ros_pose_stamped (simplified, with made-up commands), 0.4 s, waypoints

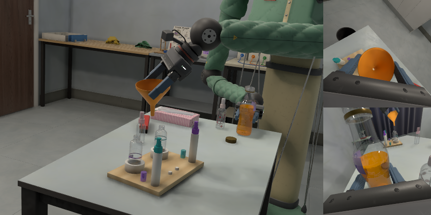R 443 75 72, 92 36 -14, 36 -93 0, 58. L 996 67 247, 44 -49 -75, -57 -80 18, 88. Base. Camera 1727 757 449, -73 -64 -25, -67 73 9
right_pose: {position: {x: 0.4428, y: 0.0746, z: 0.0723}, orientation: {x: -0.741, y: -0.138, z: -0.645, w: 0.123}}
right_gripper: {position: 0.0575}
left_pose: {position: {x: 0.9959, y: 0.0674, z: 0.2475}, orientation: {x: 0.901, y: -0.253, z: 0.299, w: 0.186}}
left_gripper: {position: 0.0884}
base: {forward: 0.0000, left: 0.0000, turn_left: 0.000}

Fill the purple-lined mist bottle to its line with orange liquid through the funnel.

right_pose: {position: {x: 0.4428, y: 0.0746, z: 0.0720}, orientation: {x: -0.741, y: -0.139, z: -0.645, w: 0.125}}
right_gripper: {position: 0.0538}
left_pose: {position: {x: 1.0487, y: 0.0740, z: 0.2211}, orientation: {x: 0.824, y: -0.411, z: 0.347, w: 0.176}}
left_gripper: {position: 0.0860}
base: {forward: 0.0003, left: -0.0004, turn_left: -0.001}
